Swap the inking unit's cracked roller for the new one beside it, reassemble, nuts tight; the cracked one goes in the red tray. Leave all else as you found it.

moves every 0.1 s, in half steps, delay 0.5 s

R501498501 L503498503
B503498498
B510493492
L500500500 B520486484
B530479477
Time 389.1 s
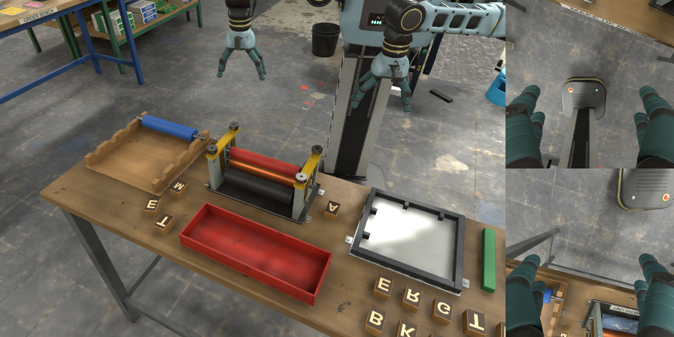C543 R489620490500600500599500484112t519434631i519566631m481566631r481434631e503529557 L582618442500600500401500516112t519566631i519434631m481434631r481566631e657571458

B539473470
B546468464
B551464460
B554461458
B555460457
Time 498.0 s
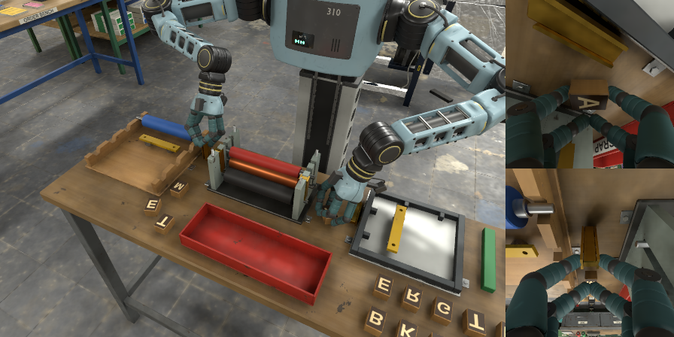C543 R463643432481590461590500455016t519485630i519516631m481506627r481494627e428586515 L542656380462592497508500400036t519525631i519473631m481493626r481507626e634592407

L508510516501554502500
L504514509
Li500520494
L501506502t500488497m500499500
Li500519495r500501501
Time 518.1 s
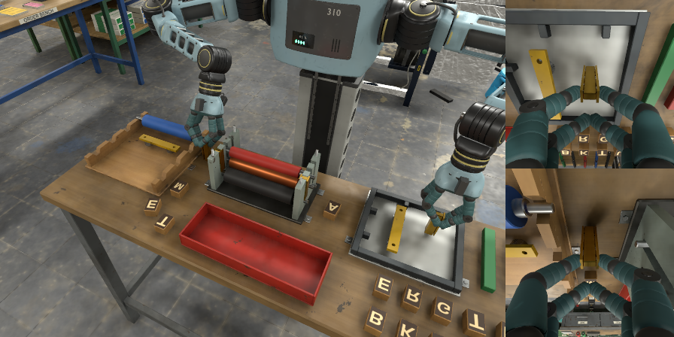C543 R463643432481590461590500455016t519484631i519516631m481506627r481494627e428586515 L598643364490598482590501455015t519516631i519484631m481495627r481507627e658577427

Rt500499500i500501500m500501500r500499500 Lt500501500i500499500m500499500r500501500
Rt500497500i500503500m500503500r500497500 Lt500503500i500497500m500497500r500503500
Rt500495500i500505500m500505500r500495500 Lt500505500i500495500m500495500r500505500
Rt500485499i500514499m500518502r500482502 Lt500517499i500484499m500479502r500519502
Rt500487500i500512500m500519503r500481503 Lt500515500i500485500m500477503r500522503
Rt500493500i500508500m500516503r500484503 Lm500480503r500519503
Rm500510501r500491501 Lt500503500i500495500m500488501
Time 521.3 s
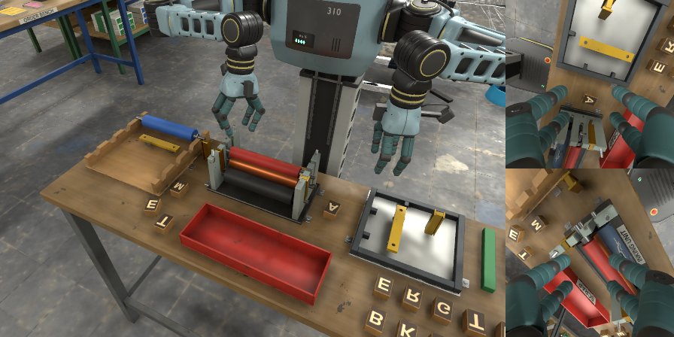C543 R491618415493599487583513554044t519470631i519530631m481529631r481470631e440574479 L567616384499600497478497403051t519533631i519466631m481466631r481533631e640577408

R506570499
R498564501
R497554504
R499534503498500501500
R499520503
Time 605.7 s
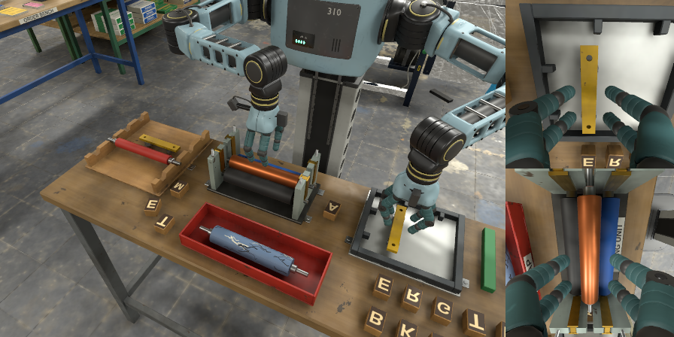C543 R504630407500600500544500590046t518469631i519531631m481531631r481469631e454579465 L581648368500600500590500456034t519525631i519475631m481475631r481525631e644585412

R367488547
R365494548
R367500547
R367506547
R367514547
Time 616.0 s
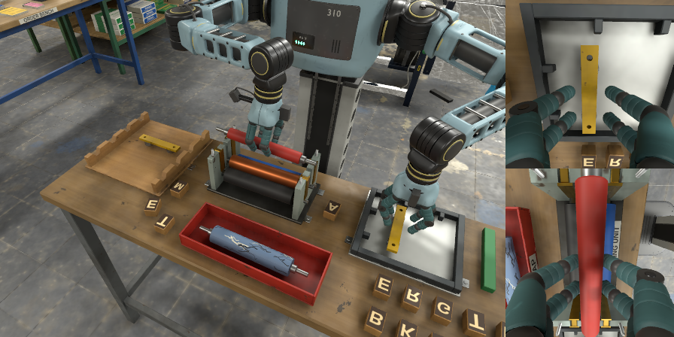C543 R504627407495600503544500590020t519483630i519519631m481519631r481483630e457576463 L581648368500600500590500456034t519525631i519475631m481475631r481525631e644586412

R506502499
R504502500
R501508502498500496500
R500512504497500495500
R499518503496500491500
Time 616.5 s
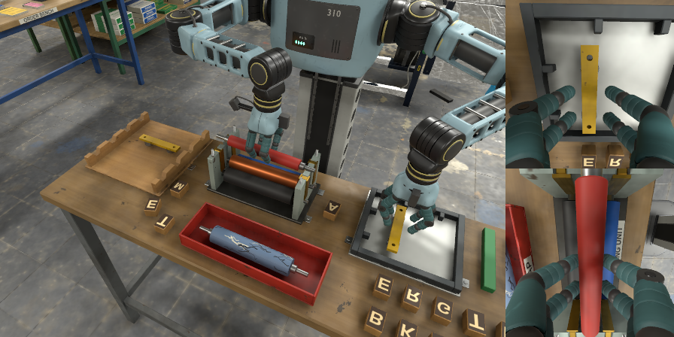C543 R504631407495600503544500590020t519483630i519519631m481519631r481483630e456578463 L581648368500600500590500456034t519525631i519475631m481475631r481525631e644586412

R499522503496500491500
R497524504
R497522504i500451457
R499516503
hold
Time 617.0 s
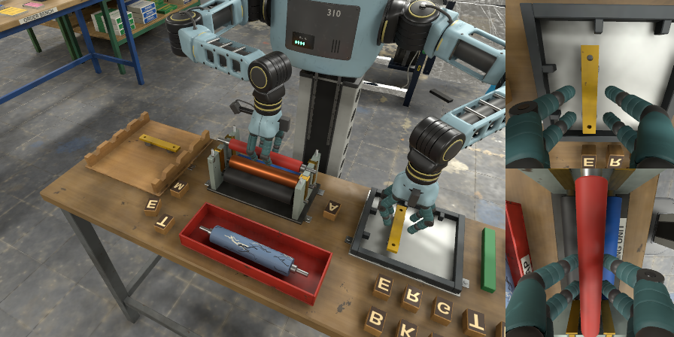C543 R505633406497600502544500590020t519483630i519519631m481519631r481483630e457580463 L581648368500600500590500456034t519525631i519475631m481475631r481525631e644586412

hold
hold
hold
R499500503t500518493i500469484m500470485r500527487
Rt500501500i500501500m500501500r500501500
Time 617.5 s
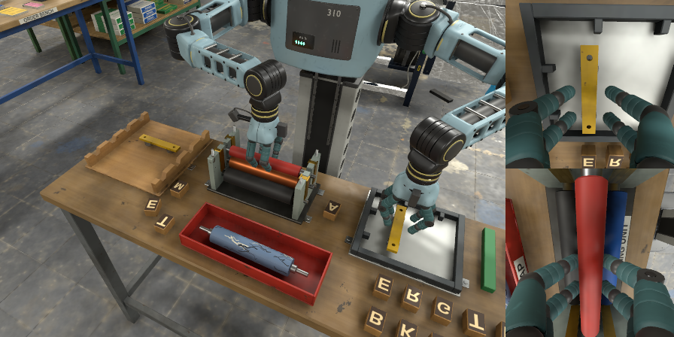C543 R505638406501600500544500590020t519483630i519519631m481519631r481483630e455583465 L581648368500600500590500456034t519525631i519475631m481475631r481525631e644586412

Rt500498500i500502500m500502500r500498500
Rt500496500i500504500m500504500r500496500
Rt500490500i500509500m500509500r500490500
Rt500488500i500509500m500510500r500489500
Rt500492500i500506500m500506500r500492500
hold
Rr500499500
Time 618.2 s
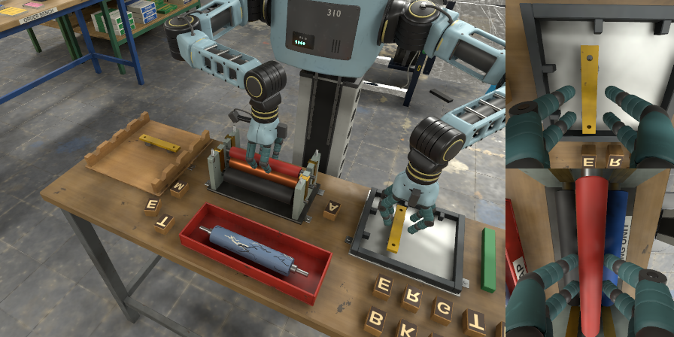C543 R505638406501600500544500590026t519481631i519522631m481522631r481480631e455583465 L581648368500600500590500456034t519525631i519475631m481475631r481525631e644586412

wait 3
R499494503
R497490504
R499478503
R499464503
R494452505
R486450512
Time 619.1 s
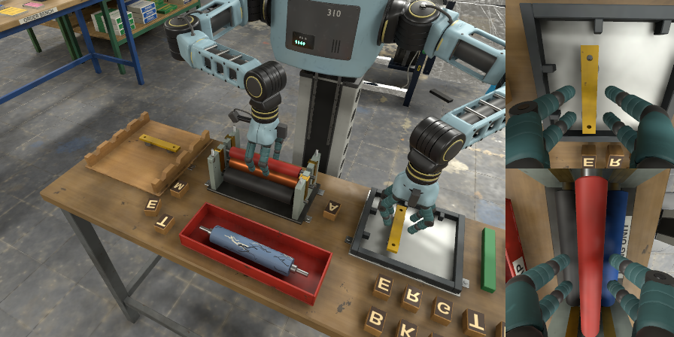C543 R505639406501600500544500590045t519470631i519530631m481530631r481470631e455583465 L581648368500600500590500456034t519525631i519475631m481475631r481525631e644586412

R466456522
R444462531
R415470545
R391478559
R371486569
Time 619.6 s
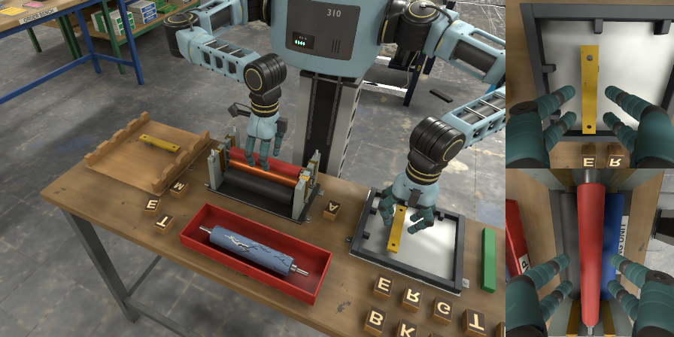C543 R505633406501600500544500590045t519470631i519530631m481530631r481470631e454581465 L581648368500600500590500456034t519525631i519475631m481475631r481525631e644586412

R362492574501502502500
R361500574
R361510576
R362518574
R362526574
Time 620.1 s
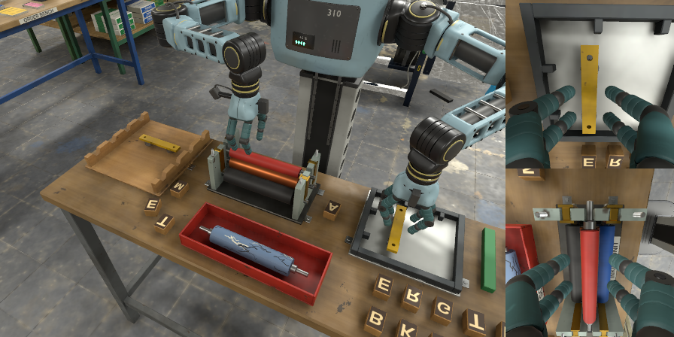C543 R492626413501600499543500590045t519470631i519530631m481530631r481470631e444578474 L581648368500600500590500456034t519525631i519475631m481475631r481525631e644586412

R361534574e476502613
R361544574e485500604
R371550569
R389556560501502502500
R414556548
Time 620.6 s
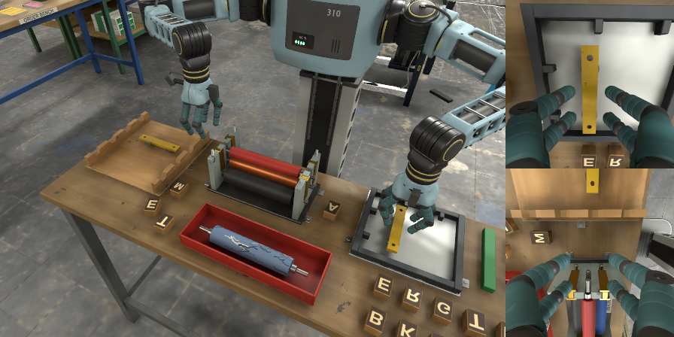C543 R463626429500600499544501590045t519470631i519530631m481530631r481470631e431578499 L581648368500600500590500456034t519525631i519475631m481475631r481525631e644586412

R441560534
R466554522
R485544510
R496530504
R501518502
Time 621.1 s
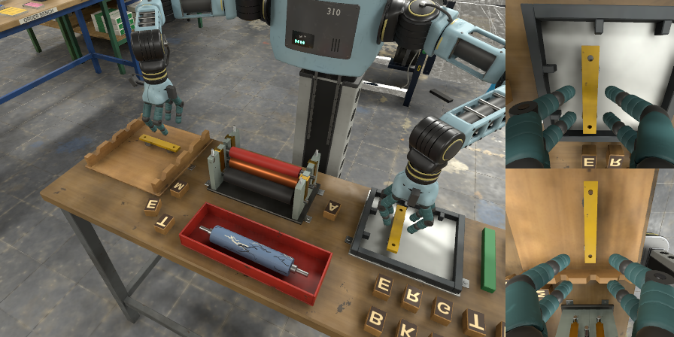C543 R435635444501600500544500590045t519470631i519530631m481530631r481470631e428579520 L581648368500600500590500456034t519525631i519475631m481475631r481525631e644585412

hold
hold
R501500502
hold
hold
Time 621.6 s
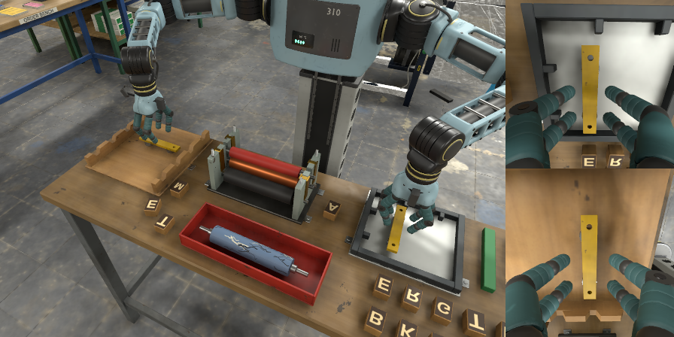C543 R427646448500600500545500589045t519470631i519530631m481530631r481470631e428581524 L580648368500600500590500456034t519525631i519475631m481475631r481525631e644585411

hold
hold
R503498501
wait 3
R503518501t499505500i500495500m500495500r500505500 L501516502
R503534501 L501532502500502500500
R503542501 L501540502
R500534500500502500500t500504499i500493498m500493498r500506499 L501536502
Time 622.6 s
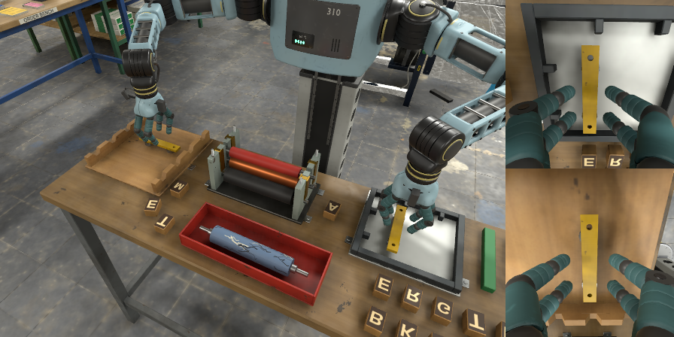C543 R427647448500600500545500589045t519470631i519530631m481530631r481470631e428582524 L580648368500600500590500456034t519525631i519475631m481475631r481525631e644585411

R501522502t501500500i500498500m500499500r500501500 L502522499
R501512502t500500501 L503512501
Ri500502501
Ri500501500
hold
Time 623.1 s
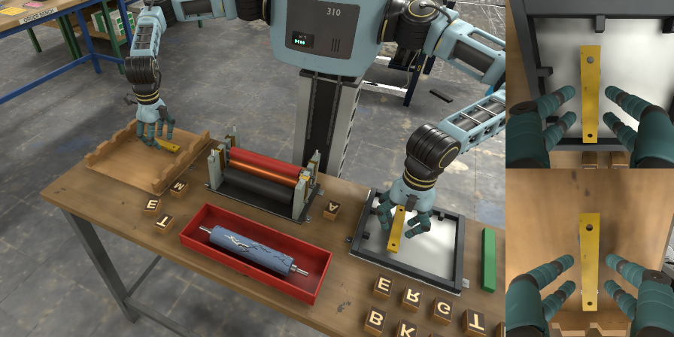C543 R427653448500600500545500589036t518474631i519526631m481526631r481474631e428583523 L580653368500600500589500455034t519525631i519475631m481475631r481525631e643587411

hold
Rt500511499i500489500m500489500r500511500 Lt500489500i500511500m500511500r500489500
Rt500510497i500486496m500486496r500513497 Lt500491498i500514497m500514496r500487497
R501498502t500505500i500496500m500496500r500503500 Lt500497500i500503500m500504500r500497500
Rt500501500i500499500m500498500r500501500 Lt500499500i500501500m500502500r500499500
Rt500515495i500478491m500478491r500522491 Lt500484494i500522491m500522491r500478491
Rt500528485i500460474m500460474r500540475 Lt500471485i500540474m500541474r500460475
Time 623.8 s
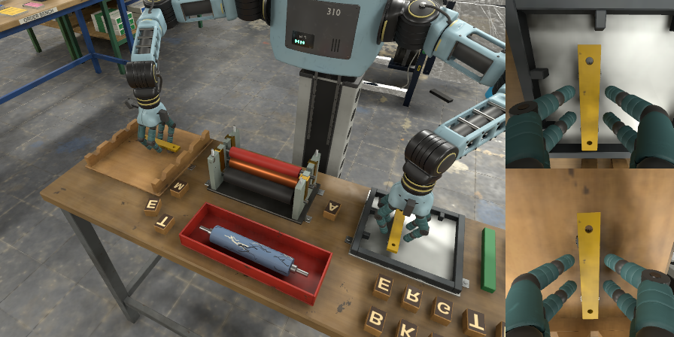C543 R427655448500600500546500589034t518475632i519525631m481525631r481475631e428584523 L581655368500600500589500455034t519525631i519475631m481475631r481525631e643588411

Rt500534478i500453461m500453461r500547462 Lt500466478i500547461m500547460r500453462
Ri500455463m500455463r500545464 Lm500546461
Rt500531480 Lt500468480r500455463
Ri500454462m500454462r500545463
hold
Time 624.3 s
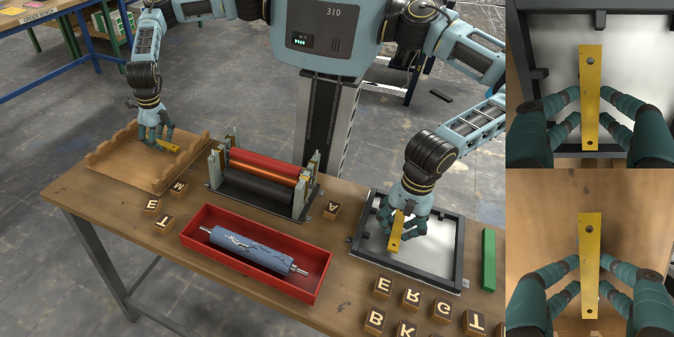C543 R427655448500600500546500589018t518483631i519517631m481517631r481483630e428584523 L581655368500600500589500455018t519517630i519483631m481484631r481517630e643588411

hold
hold
hold
R501494502 L501494502
R501490502 L501490502
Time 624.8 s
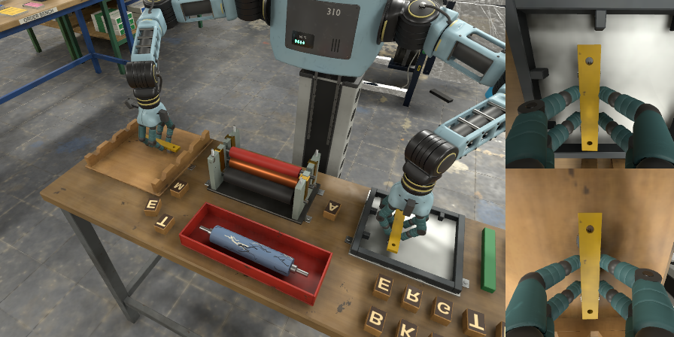C543 R427655448500600500546500589015t518485629i519516630m481516630r481485630e428584523 L581655368500600500589500455015t519515629i519484630m481485631r481515630e643588411

R501480502 L501480502
R501468502 L501470502
R504458500500502500500 L496458504
R513448496500508500500 L490448507
R528444488500522500500 L476442514
R545440478500538500500 L460440522
R566440467500556500500 L438440533
R588440456500572500500e500486442 L419438543
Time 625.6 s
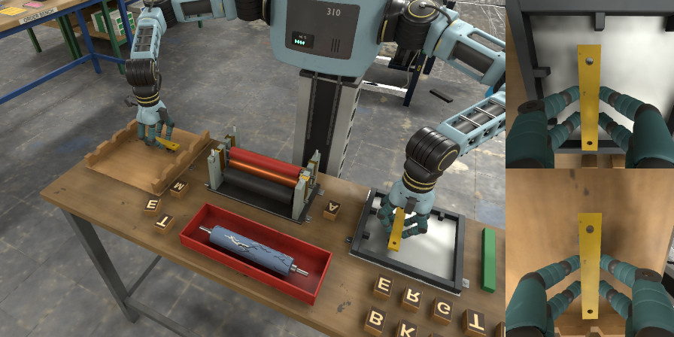C543 R427653448500600500546500589015t518485629i519516630m481516630r481485630e428583523 L581653368500600500589500455015t519515629i519484630m481485631r481515630e643587411

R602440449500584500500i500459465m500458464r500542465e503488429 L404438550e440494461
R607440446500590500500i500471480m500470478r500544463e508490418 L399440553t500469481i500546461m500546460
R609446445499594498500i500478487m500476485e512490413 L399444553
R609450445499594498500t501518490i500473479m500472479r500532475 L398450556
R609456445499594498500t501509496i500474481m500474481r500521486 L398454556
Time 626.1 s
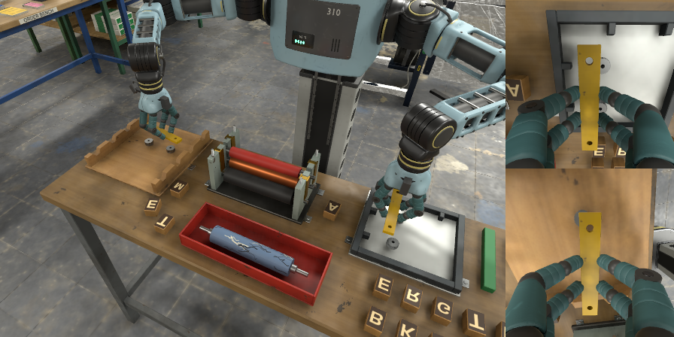C543 R434641444500600500562500578009t518487628i519512629m481512629r481488629e428581521 L574641371500600500589500455015t519515629i519484630m481485631r481515630e641585409

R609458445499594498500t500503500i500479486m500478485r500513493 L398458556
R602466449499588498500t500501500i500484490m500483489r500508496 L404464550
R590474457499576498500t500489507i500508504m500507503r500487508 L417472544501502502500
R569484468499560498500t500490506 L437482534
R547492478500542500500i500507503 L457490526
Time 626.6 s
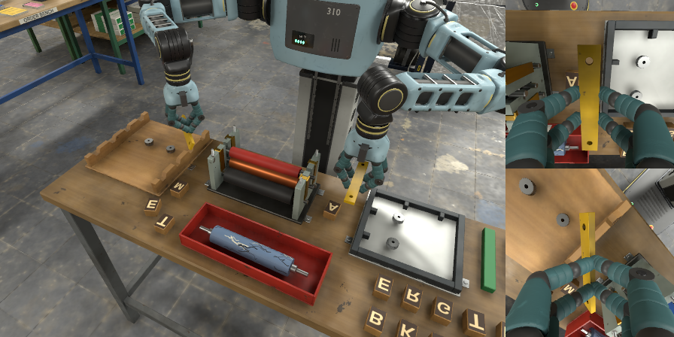C543 R455629432500600500597500525000t518499623i519507628m481507628r481499623e429579504 L553629382501600500589499455015t519515629i519484630m481485631r481516630e627584401

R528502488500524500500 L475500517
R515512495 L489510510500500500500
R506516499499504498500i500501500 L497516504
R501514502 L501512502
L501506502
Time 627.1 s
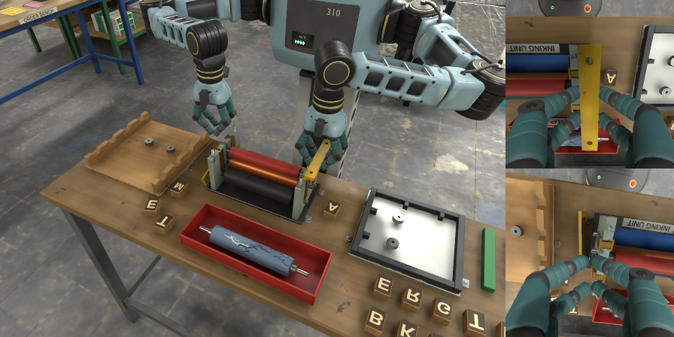C543 R476623421500600500594500465005t519489630i519510630m481511630r481492628e436577486 L534623392501600500589499455015t519515629i519484630m481485631r481516630e608583397

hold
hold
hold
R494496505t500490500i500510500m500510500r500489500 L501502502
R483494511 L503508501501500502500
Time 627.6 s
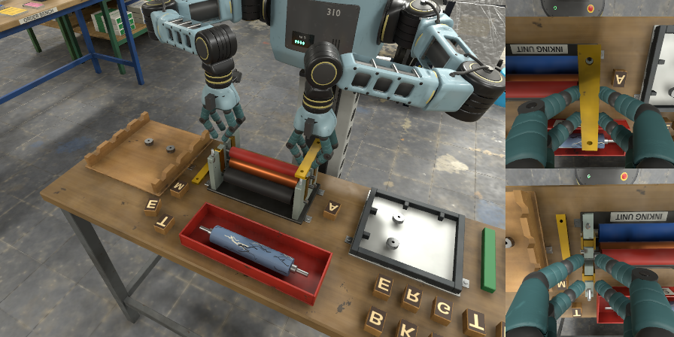C543 R479625419500600500589500455012t518486631i519514631m481514631r481487631e438578483 L531625394501600500589499455015t519515629i519484630m481485631r481516630e605584397

R463500521498498501500r500491500 L503512501
R445514530 L501516502t500470482i500546460
R433530536 L501518502
R429544538501498502500 L499520503
R444552530 L501520502
R462558522501498502500 L501518502
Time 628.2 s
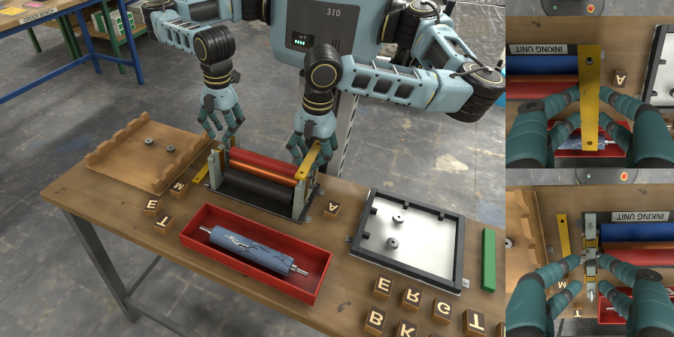C543 R478625420501600500589500455025t518479631i519520631m481520631r481480631e437578484 L531626394500600500589500454015t519515629i519484630m481485631r481516630e606585397

R479568513500498500500 L503514501
R493574508 L503510501
R500574504
R502568504
R503554501
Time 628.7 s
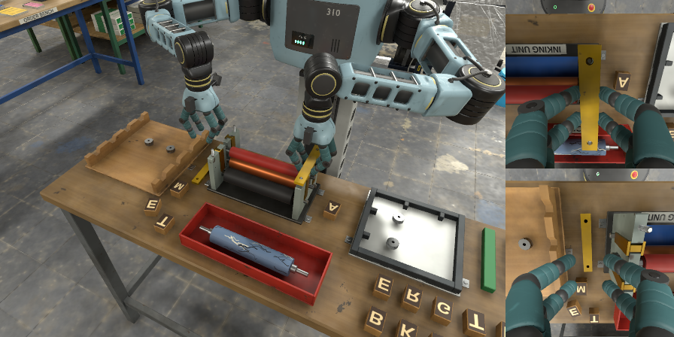C543 R465631426500600500590500456032t518476631i519524631m481524631r481476631e432580495 L531630394500600501589500454015t519515629i519484630m481485630r481516630e606587397

R501540502
R501526502
hold
R501504502
hold
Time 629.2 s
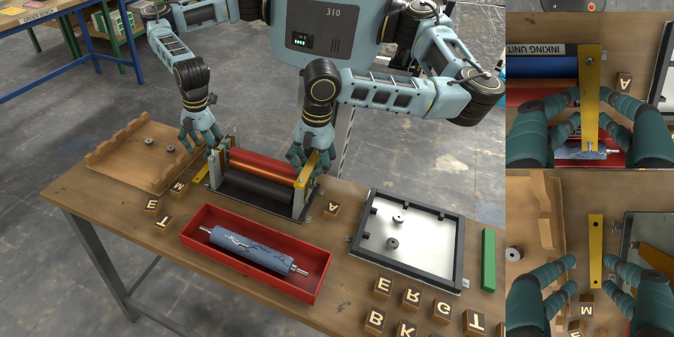C543 R463646428500600500590500457032t518476631i519524631m481524631r481476631e432586498 L531632394500600501589500454015t519515629i519484630m481485630r481516630e607587397

R501500502
hold
hold
R504510500
R506522499
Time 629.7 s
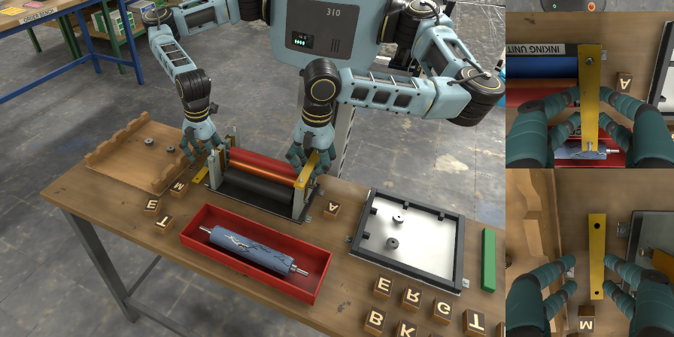C543 R463652428500600500590500457032t518476631i519524631m481524631r481476631e432588498 L531632394500600501589500454015t519515629i519484630m481485630r481516630e607587397

R506530499
R506528499 L501500502
R506522499e504502491
R507518501
R504512500
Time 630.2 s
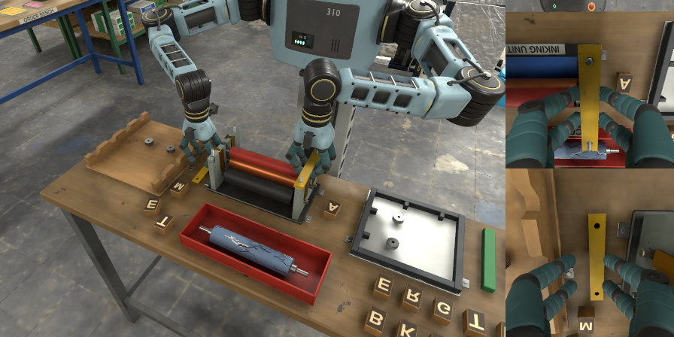C543 R463653428500600500590500457032t518476631i519524631m481524631r481476631e432588498 L531632394500600501589500454015t519515629i519484630m481485630r481516630e607587397

R503510501
R503506501
hold
Lt500470483m500546459
Rm500501500
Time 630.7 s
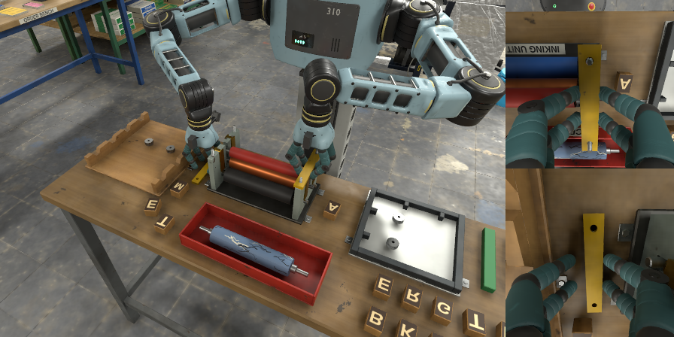C543 R464659427500600500590500457032t518476631i519524631m481524631r481476631e433590496 L531632394500600500589500454015t519515629i519484630m481485630r481516630e607587397

Ri500501500r500501500
Rt500505500i500496500m500496500r500505500
Rt500510500i500493500m500495500r500511500
Ri500496500
Rt500505500i500495500m500501500r500505500
Rt500504499i500493498m500493498r500507498
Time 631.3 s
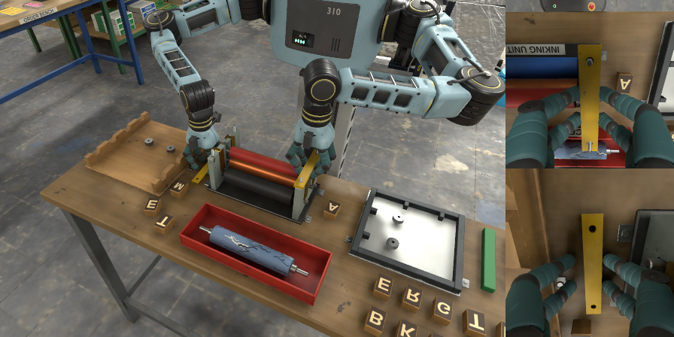C543 R464659427500600500590500457032t518476631i519524631m481523631r481475631e433590496 L531632394500600500589500454015t519515629i519485630m481485630r481516630e607587397

R501506502t500517492i500472487m500472487r500526487
Rt500528484i500458473m500458473r500540473
Rt500531480i500456467m500456468r500543467
Ri500456466m500456467r500543466
Rt500525484i500462470m500463471r500538469
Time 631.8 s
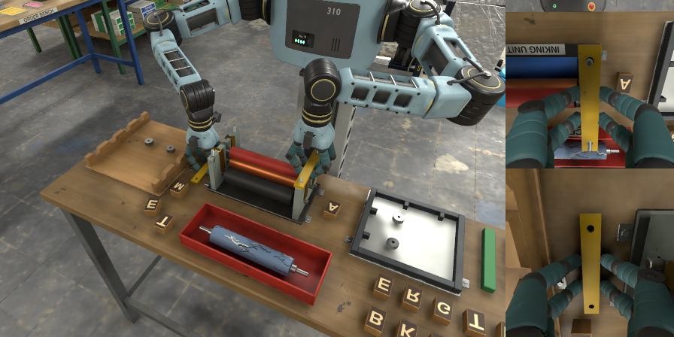C543 R464659427500600500590500457020t518483631i519520631m481521631r481483631e433590496 L531632394500600500589500454015t519515629i519485630m481485630r481516630e607587397

Rt500524485i500463472m500464473r500537471
Rt500523486i500464473m500465474r500536472
Rt500522487i500465475m500466476r500535474
Ri500466476m500466477r500534475
R500508504t500521488r500533476
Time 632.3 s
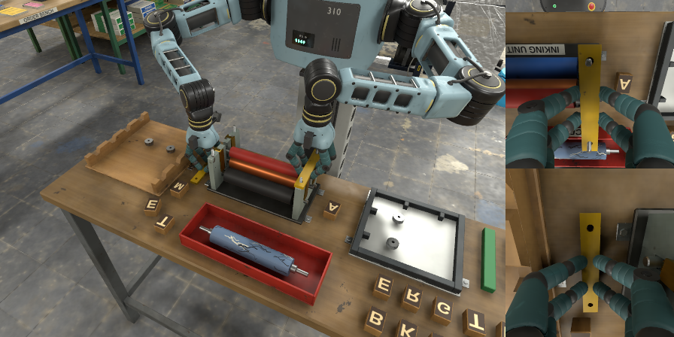C543 R464658427500600499590500457006t519490628i519512628m481511628r481490628e433590496 L531632394500600500589500455015t519515629i519485630m481485630r481516630e607587397

R500504504i500467477m500467478
R498498505
R496488506 L501498502
R496474504t500520489i500468478m500468479r500532477
R497448504
R501426502
R501404502
R503394501i500468479m500469479r500531478
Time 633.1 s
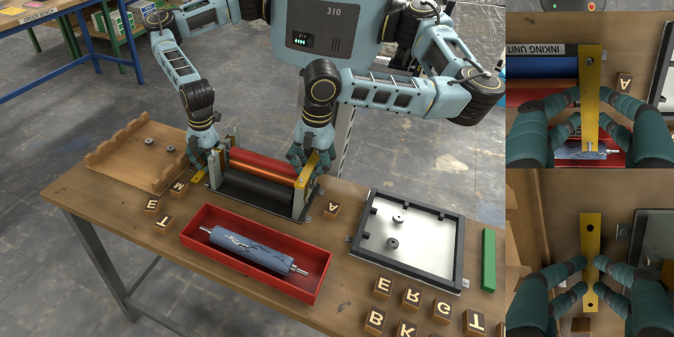C543 R464658427500600499590500457006t519490628i519512628m481511628r481490628e433590496 L531632394500600501589500454015t519515629i519485630m481485630r481516630e607587397

R508400498
R517412494t500519489i500469479
R537422484m500469480r500531479
R554424478501502502500m500470480
R568430470501504502500
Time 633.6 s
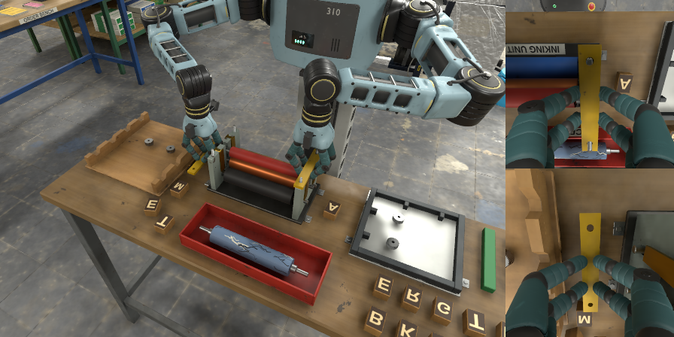C543 R463648428500600500590500457006t519490628i519512628m481511628r481490628e432586497 L531632394500600501589500454015t519515629i519485630m481485630r481516630e607587397

R570436469500506500500
R559454475
R541472484 Lt500471484i500546460r500455462
R523492493
R510508497
